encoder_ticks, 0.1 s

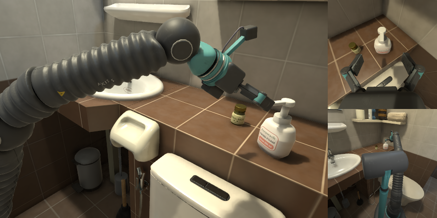R joints 3 17 52 16 55 163, 754 14 176, 83 18 -53, 21 -98 0, 96. Torso joints 136. Camera 495 -396 346, 12 89 -44, 99 -11 5
2083,2239,2640,2225,2673,3902,96,136

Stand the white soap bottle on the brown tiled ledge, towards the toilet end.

done
